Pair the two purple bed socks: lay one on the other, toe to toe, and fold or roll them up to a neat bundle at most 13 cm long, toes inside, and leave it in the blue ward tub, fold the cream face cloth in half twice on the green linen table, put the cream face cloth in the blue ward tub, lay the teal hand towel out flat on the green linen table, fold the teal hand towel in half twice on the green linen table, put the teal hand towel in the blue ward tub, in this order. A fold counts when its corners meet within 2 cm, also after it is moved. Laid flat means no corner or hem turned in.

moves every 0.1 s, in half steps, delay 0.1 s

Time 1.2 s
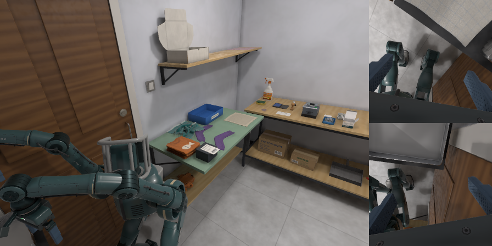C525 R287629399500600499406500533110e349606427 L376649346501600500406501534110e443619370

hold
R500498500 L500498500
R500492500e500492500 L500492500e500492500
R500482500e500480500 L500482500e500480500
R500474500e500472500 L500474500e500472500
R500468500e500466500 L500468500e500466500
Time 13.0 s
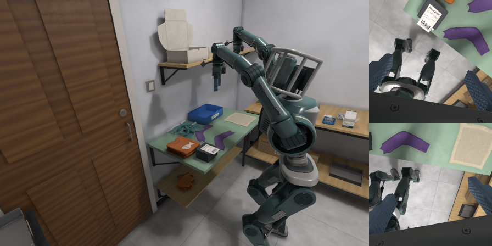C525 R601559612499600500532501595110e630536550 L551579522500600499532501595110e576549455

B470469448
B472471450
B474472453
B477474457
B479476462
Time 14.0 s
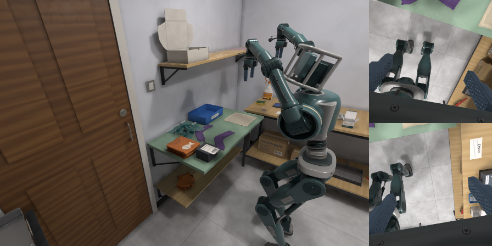C525 R686559631499600500561501579110e693536563 L609579562500600499561501579110e611549491

B494492488
B496495493
hold
hold
hold
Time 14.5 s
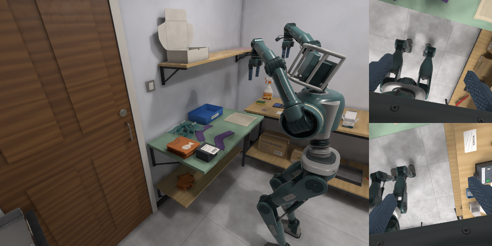C525 R697559631499600500564501577110e701536563 L617579565500600499564501576110e616549495

hold
hold
hold
hold
hold
L501502502502500499500
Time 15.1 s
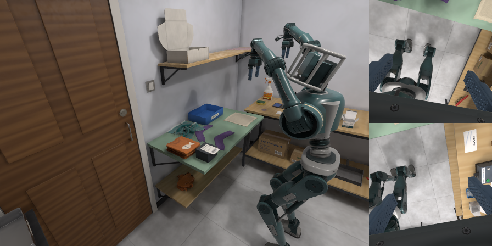C525 R696559631499600500564500577110e701536563 L616579565500600499564500577110e616549494

L506504506503500496500
L511504512506500490500
L518508520508498486500
L523510524511496483500
L527510528514496476500
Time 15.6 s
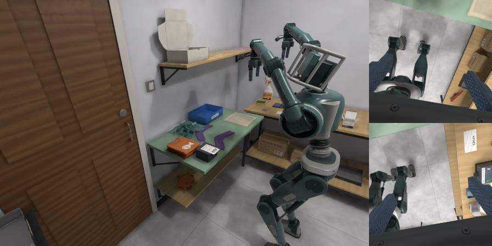C525 R696559631499600500564500577110e701536563 L619580568507600503564493577110e614549494

L534508532518496470500e478502494
L540504535517492465500e478504494
L545498539519488460500e472508495
L549490544519486453500e468510495
L549480544519484448500e465512494
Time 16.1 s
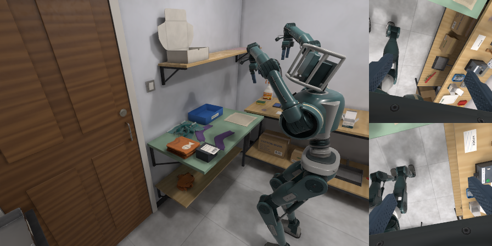C525 R696559631499600500564500577110e701536563 L629581577535592520552463577110e608551493

L547468543517478445500e461514492
L542456543514474439500e458516491
L533446543512470434500e458518491
L520438544508466427500e457518489
L501432543503464423500
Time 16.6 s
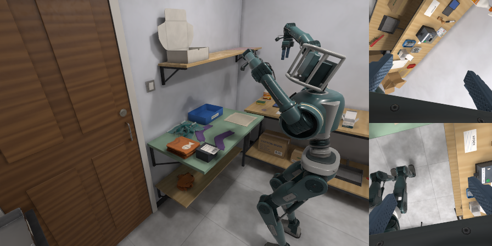C525 R696559631499600500564500577110e701536563 L641571589569557545504435576110e598555491

L482430542498462421500
L462432539492460420500
L442440536487458418500e455526481
L423456534480456415500e456528479
L409476530476456415500e456534479
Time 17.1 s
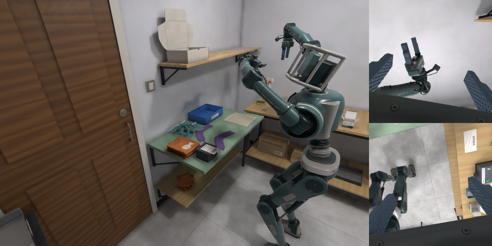C525 R696559631499600500564501577110e701535563 L634553601569503572434464566110e585562487

L397498525470456414500e456538479
L392524516464458415500
L390552508457458419500
L391580497455456427500
L395606483451456433500e465532467
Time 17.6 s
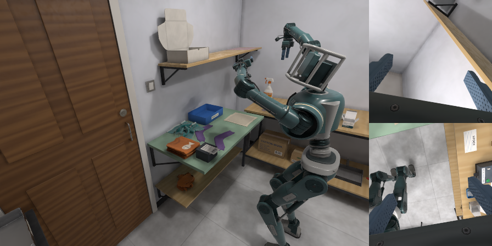C525 R696559631499600500564500577110e701536563 L606555606528490595416546529110e574571481

L402626468445456439500e468532467
L416636451444458444500e473524464
L421646432444456444500e473526460
L423646410446454443500e472532454
L423646390447450442500e472536445
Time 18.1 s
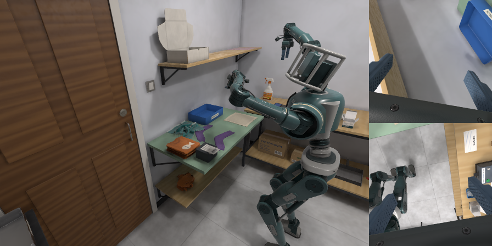C525 R696559631499600500564501577110e701536563 L581590595492534594459585466110e566580471

L433640375448448444500e473538439
L450630368450448450500e478538444
L466618364451450456500e483534445
L480604365452454463500e487532448
L489588369455458468500e491530450
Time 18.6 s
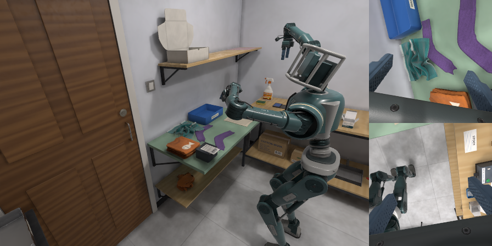C525 R696559631499600500564501577110e701536563 L565627561484579560527562426110e559590454

L497574376458462470500e494526453
L505558385461466476500e497522458
L508546395464470481500e499516462
L509536408469474485500e500514468
L509528422474478489500e501514472
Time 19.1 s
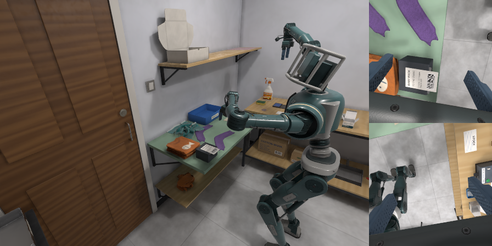C525 R696559631499600500564501577110e701536563 L566646527493597521565521427110e558597441

L510520435477484492500e501514481
L507514450483488494500
L506510465487492493500
L503504480492496498500
L501502493496498500500
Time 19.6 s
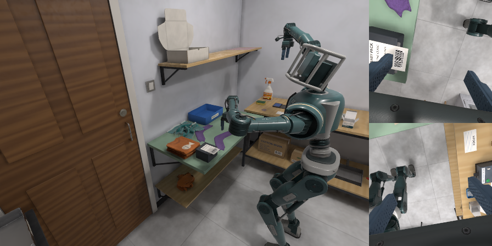C525 R696559631499600500564500577110e701536563 L568652511500600502576501435110e558600435

hold
L500500500
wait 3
R503500501
R505502502
R510504501499502498500
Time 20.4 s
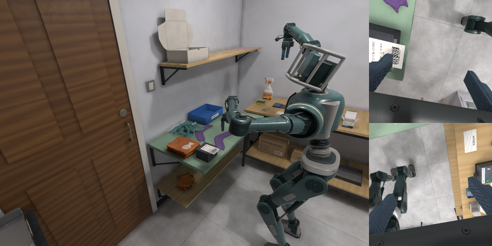C525 R696559631499600500564500577110e701536563 L568652510500600500577500436110e558600435

R513504502
R515506503501502497500e493500499
R522506502501502497500e489500497
R524506503501502497500e493500499
R527508503500502496500e494500501
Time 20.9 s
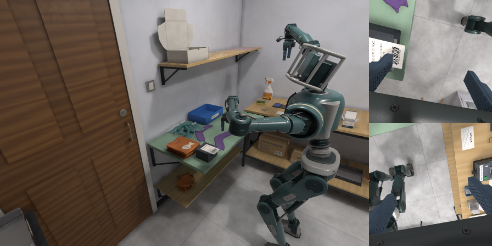C525 R700560632501600500565499576110e700536563 L568652510500600500577500436110e558600435

R530508501500504496500e493500499
R535508501502504495500e493502499
R538506499502504495500e491502500
R544506496502506495500e491500500
R545506495501506493500e490500499
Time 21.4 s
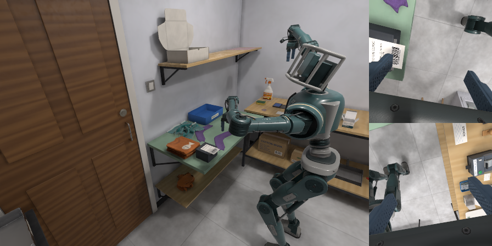C525 R709562632505600501568496574110e698536563 L568652510500600500577500436110e558600435

R549504493501506493500e489502501
R554502491502506492500e487502501
R558502489504508491500e485502502
R558500486503510489500e483504503
R560498485501510486500e479506507
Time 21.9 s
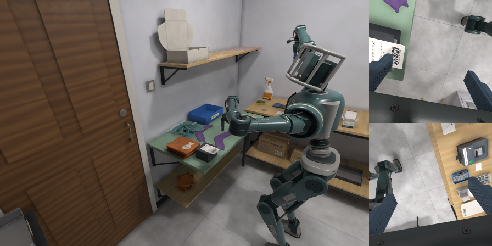C525 R724564630512599502572490569110e695536563 L568652510500600500577500436110e558600435

R560498485503512480500e474510510
R560496485503514476500e466516517
R560490485501516470500e459522525
R558484489502518462500e449530533
R551478490500520454500e443540538
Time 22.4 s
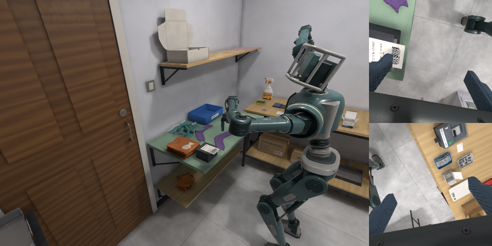C525 R741562626532595502576473559110e687540566 L568652510500600500577500436110e558600435

R539470492498518451500e443548541
R528460496498516446500e442554544
R517452497499516445500e444560540
R505444497498514444500e446566539
R492438498498510442500e448574538
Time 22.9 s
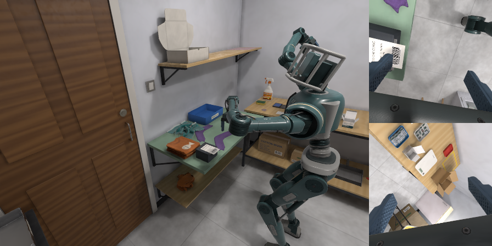C525 R751553625572569494563438547110e672553577 L568652510500600500577500436110e558600435

R478432501496508438500e451580536
R465428503495506437500e458584535
R461428508492502436500e465590536
R460432515486498437500e477596538
R462434521478496435500e490602540
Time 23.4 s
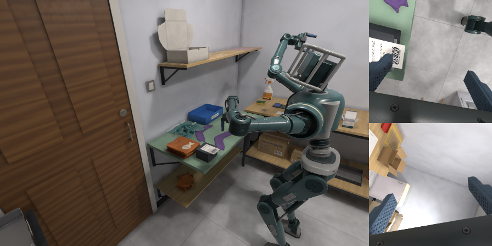C525 R744534625598518487521414546110e659575587 L568652510500600500577500436110e558600435

R463432525471496431500e502604540
R464432527465496433500e519604542
R461434524462500432500e531600540
R449436519460504428500e545596539 Le500500500
R436438513460508428500e553588534
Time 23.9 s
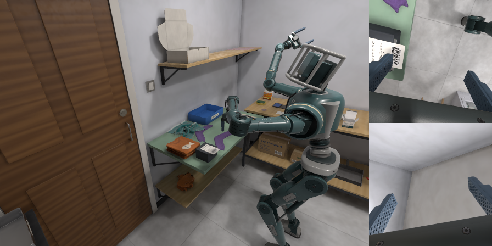C525 R734515632588452496468434568110e661603598 L568652510500600500577500436110e558600435

R424444508464514426500e563578531
R415452499467518424500e573570528
R407464492472522424500e581558526
R401476482479526420500
R399488474485528419500e596536520
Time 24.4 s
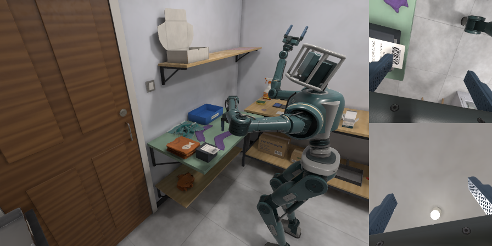C525 R712501632536407510452491587110e679623607 L568652510500600500577500436110e558600435

R397500463491532418500e601522517
R390516451500536413500e604510513
R382536444507538409500e608498509
R365562442515538403500e608486504
R344596449522538396500e598474500
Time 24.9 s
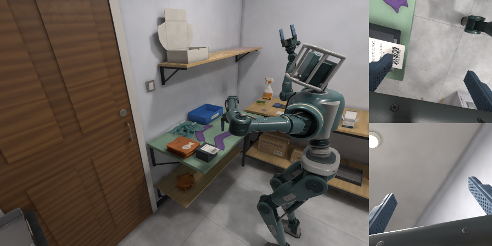C525 R681504620461409515491520597110e705629611 L568652510500600500577500436110e558600435

R331628468528536393500e581462498
R345642492529530399500e555462499
R379634508525520417500
R399626512520512429500
R416618510516504438500e502474503
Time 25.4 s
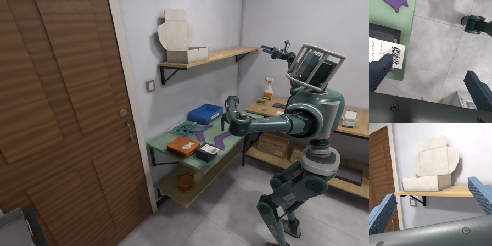C525 R640538613406471520525484595110e723621611 L568652510500600500577500436110e558600435

R427620504515500444500e499478503
R435620495511496446500e493480504
R444618485510490449500e489480504
R451618474507486450500e484482504
R462616469506486453500e480486504
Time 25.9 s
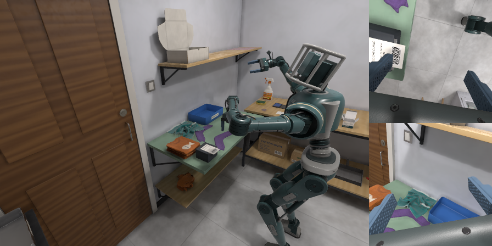C525 R620572612404521517508460592110e723615612 L568652510500600500577500436110e558600435

R469610465506484453500e478484505
R479608462504482454500e475484505
R489602463504484457500e480488504
R497598465504484459500e481484503
R505592468505482460500e483484503
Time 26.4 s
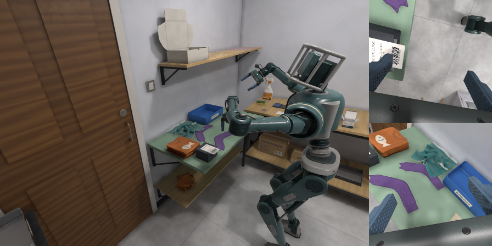C525 R613600603418557507478458588110e717612613 L568652510500600500577500436110e558600435

R511584471506484462500e481484503
R516580475505486463500e481486503
R520572478503486464500e485486502 Le500498500
R524566482504486466500e487486501
R528562484505486468500e487488501
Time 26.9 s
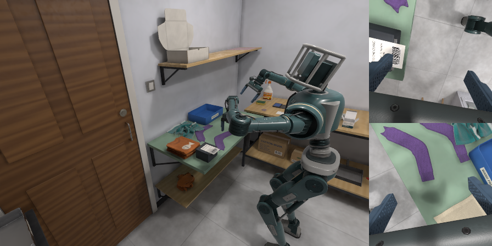C525 R616626595447585500449468580110e713607614 L568652510500600500577500436110e558600435

R529554486504488470500e491488500
R530550488502488471500e488484500
R532544491503490473500e488490500
R531538494503492476500e493488499
R529534495504492477500e493486499
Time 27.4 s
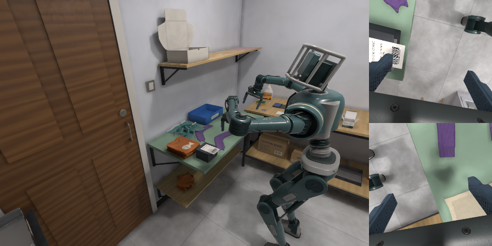C525 R624641591473596498433482572110e710604614 L568652510500600500577500436110e558600435

R526528497503492480500e496490500
R526524497501492481500e493492499
R524522498500494484500e493496499
R520518498501496486500e496494500
R518514499502496487500e493496499
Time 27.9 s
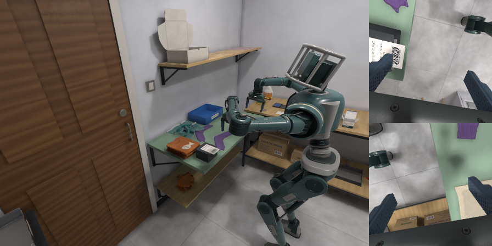C525 R632649590491600499425494566110e708602614 L568652510500600500577500436110e558600435

R513510499501496490500e497494499
R512508500501498493500
R507504501500500496500
R504502500
hold
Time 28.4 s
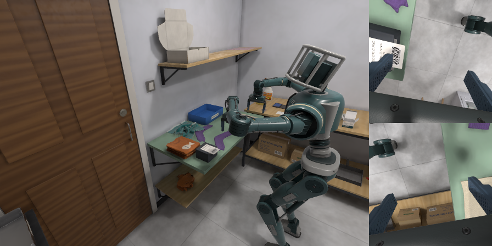C525 R635652590500600500423500564110e707600613 L568652510500600500577500436110e558600435

hold
hold
B503500500
B513500500
B528500500
B541500500
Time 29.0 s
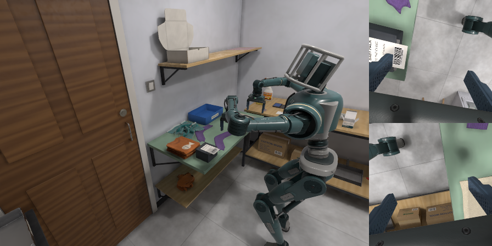C525 R633651592499600500424499564110e706601615 L566651512499600500577500436110e557600436

B551499500
B556499500
B559500500
B558500499
B553499499
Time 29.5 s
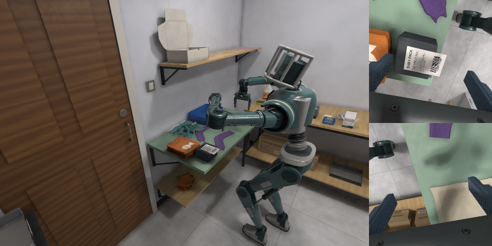C525 R610652612500600500424500564110e684601633 L543652531500600500577500436110e535600454

R502500499 B544499500
B532500500
B518500500
hold
hold
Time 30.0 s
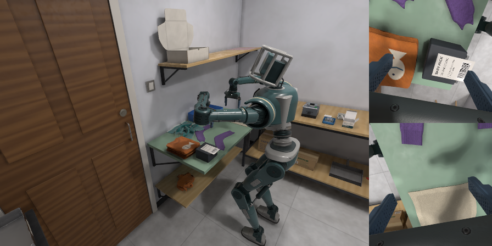C525 R596652624500600500424500565110e668601647 L529652544500600500576500436110e519600469

hold
hold
hold
hold
hold
R483512507500518500460 L498514513500474500460
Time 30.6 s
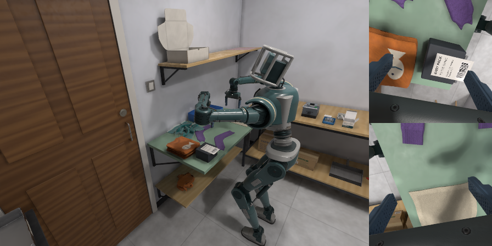C525 R597652623500600500424500565110e668601647 L530652543500600500576500436110e519600468

R465526515500536500460 L497526524500450500460
R459532516500542500460 L496532530500442500460
R460530515500544500460 L496530530501440502460
R460530515500542500460 L498530529501440502460
R460530518501542502460 L496530530501440502460e498506529
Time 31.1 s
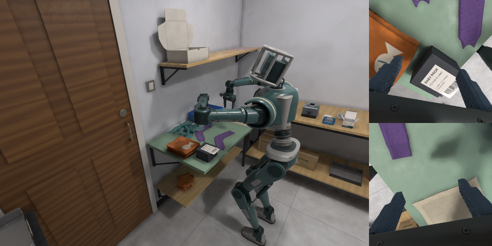C525 R589658627500600500447500585078e661603646 L529658549500600500596500472079e518603474

R461530517501542502465 L498530529500442500464e499506530
R460528515501542502500 L498528529500442500500e499504528
R460528515500542500500e467508493 L496528530501440502500
R460528518498542501500e461506492 L496528530501442502500
R459528516499542503500 L498530529500440500500
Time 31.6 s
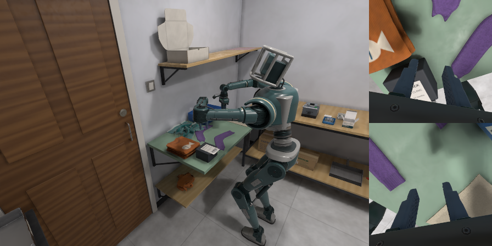C525 R579666630500600500481500598037e651606645 L528666556500600499597500523038e518605483

R460530515501542502500 L498530529502440499500
R461530517500542500500 L497532527501440502500
R460530518500542500500 L495530528501440502500
R459530516501542502500 L498530529501442502500
R460530515501542502500 L498528529501442502500
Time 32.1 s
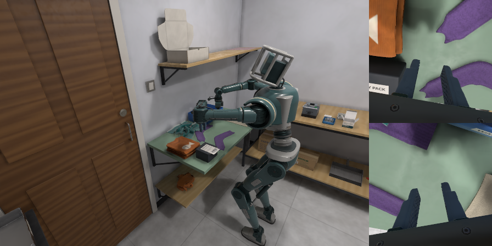C525 R566675636500600499525500597034e640610642 L527675565500600500565500576034e518609491

R460530515500544500500 L498530529500440500500
R461530517500542500500 L496530530502440499500e507514528
R461532517501542502500 L495534528503442501500e508514530
R463538516501540502500 L497538527501444502500e508516527
R468548513501532502500 L499548523501454502500
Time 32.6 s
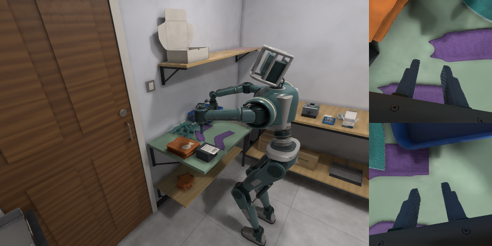C525 R555683640500600500562500578034e629615636 L526683573500600500514500599034e520613499

R477558508500524500500 L497556515500466500500
R489558504500512500500 L499558507500482500500
R497554502e490522485 L501556502
R498554501 L500554500
R500550500 L500550500
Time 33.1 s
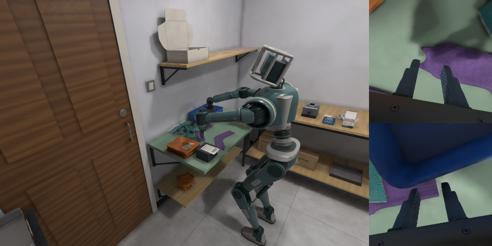C525 R550698642500600499576500565034e621624629 L525698577500600500487500599034e522621505

R500532500 L500532500
hold
R500502500
hold
hold
R500504500
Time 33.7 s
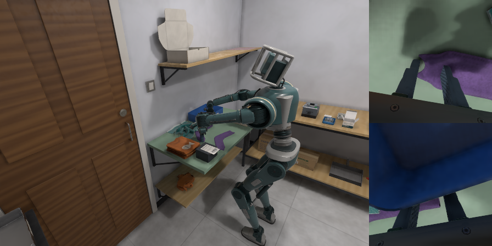C525 R550705642500600500576500565034e620627627 L525704577500600501487499599033e523625506

hold
R500504500 L501504497
R500506500
hold
hold
R500506500502500499466 L501504497497500499466
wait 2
L499504498
L499506498
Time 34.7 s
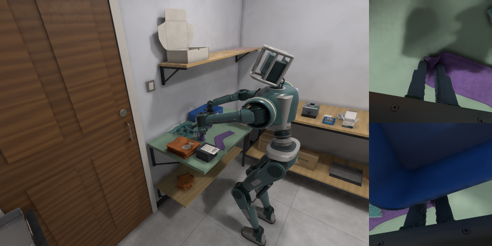C525 R549705642499600500576500565009e620627627 L525704577500600500487500599010e523625506

hold
hold
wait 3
R515486490499502498500 L514488483
R530468476 L528472473
R542464465 L541466463
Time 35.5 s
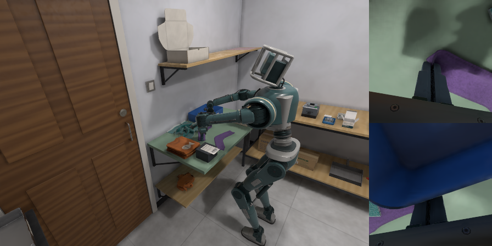C525 R551704641500600500576500565002e621627628 L527704576500600500487500599003e523624505

R549472457 L548470459
R540466453499502498500 L543466467499502498500
R527452453e524468519 L535452481
R511436457500504500500e511460512 L520436496500504500500e496462500
R497428463500504500500 L508428507
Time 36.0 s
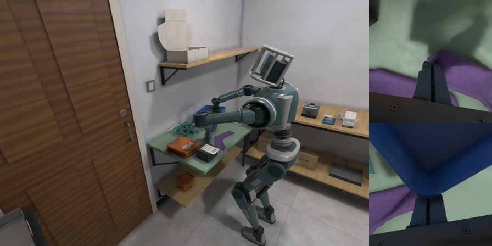C525 R561693629500600500577500564002e633619638 L538693568500600500488500599003e520619497

R490424462499504498500 L499426507499504498500
R489424456499506498500 L492428502499508498500
R491426450500508500500 L487428493500508500500
R498438446500510500500 L491438484498508501500
R520480450500508500500e504486503 L510480472498508501500
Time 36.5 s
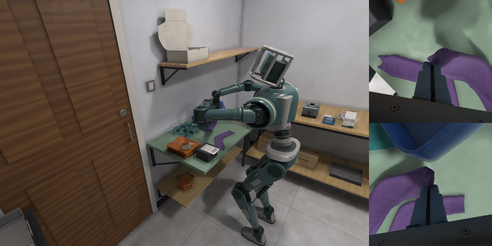C525 R560673618501600500580499560002e632610638 L537673568500600500493500600003e519609495

R540526457498506501500e520502512 L528526464500508500500
R551554469497506504500 L538554461504506500500
R551562481494504506500 L540562464506502499500
R550560486491502509500 L536562466511502499500
R549556489490500515500 L534558467516502500500e499526457
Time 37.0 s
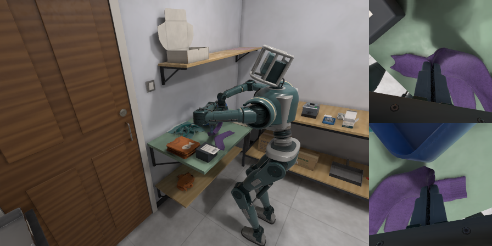C525 R570679607498600498584502555002e638612641 L544679559500600502499498600003e518612488

R544552489489500517500 L532554466518500499500e501526452
R540548489487500518500 L531548469520500498500e503526452
R538544490487500518500 L530544472521500500500
R536540491489500517500 L528540476519500501500
R534538491489500517500 L525538475518500499500
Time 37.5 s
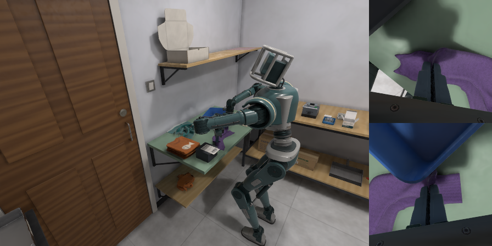C525 R582693605482598488582521553002e657621645 L553693550500598519499481598003e519620475

R531534490491500517500 L522534478516502500500
R519520494494500510500 L514520488510502501500
L504508495504500500500
hold
hold
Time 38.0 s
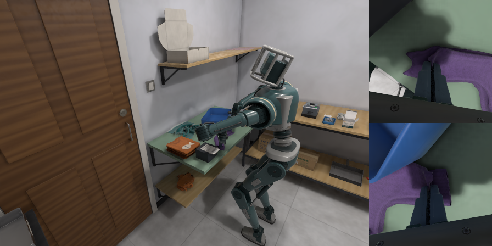C525 R589700603471594481579534551002e668625645 L558700546500595531500469595003e521625467

hold
R500500500500500500530 L500500500498500501529
hold
hold
hold
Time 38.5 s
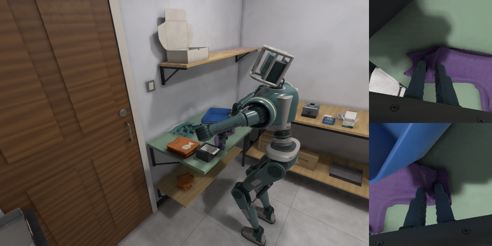C525 R589700603472594481579534551019e668625645 L558700546500595530500470595020e521626468

hold
hold
R503498501 L501496497
R514484508503500494500 L500482484495500498500
R525466516508500486500 L501466470487500501500
